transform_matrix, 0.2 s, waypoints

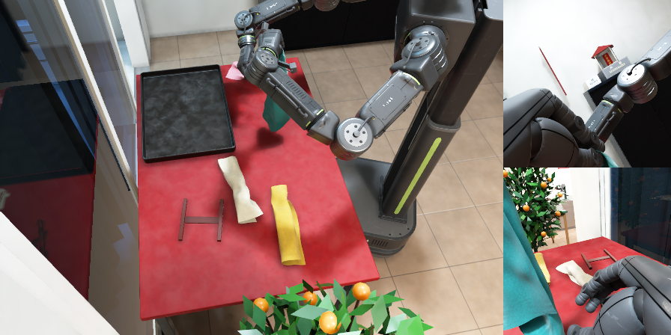R 547 92 194, -64 36 -68, 39 91 11, 20, tips 13 24 104, 20 57 105, 5 58 105, -8 34 55, -18 33 49. L 470 163 392, -13 -66 -74, -17 75 -64, 0, tips 11 -31 105, 19 -38 104, 7 -40 106, -9 -36 47, -18 -35 43. Base. Camera 330 1171 1161, 13 -58 -81, -97 -23 1
right matrix: -0.663 0.391 -0.638 0.547 0.195 0.913 0.357 0.092 0.723 0.113 -0.682 0.194; gripper: 0.020; thumb: 0.013 0.024 0.104; index: 0.020 0.057 0.105; middle: 0.005 0.058 0.105; ring: -0.008 0.034 0.055; little: -0.018 0.033 0.049
left matrix: -0.976 -0.173 -0.131 0.470 -0.044 0.748 -0.663 0.163 0.213 -0.641 -0.738 0.392; gripper: 0.000; thumb: 0.011 -0.031 0.105; index: 0.019 -0.038 0.104; middle: 0.007 -0.040 0.106; ring: -0.009 -0.036 0.047; little: -0.018 -0.035 0.043
base: 0.000 0.000 0.000

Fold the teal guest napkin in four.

right matrix: -0.655 0.345 -0.673 0.533 0.171 0.934 0.312 0.110 0.736 0.089 -0.671 0.198; gripper: 0.021; thumb: 0.013 0.021 0.105; index: 0.020 0.058 0.105; middle: 0.005 0.057 0.105; ring: -0.008 0.034 0.056; little: -0.017 0.033 0.050
left matrix: -0.976 -0.173 -0.131 0.470 -0.044 0.748 -0.663 0.163 0.212 -0.641 -0.737 0.392; thumb: 0.014 -0.049 0.099; index: 0.018 -0.033 0.102; middle: 0.005 -0.032 0.102
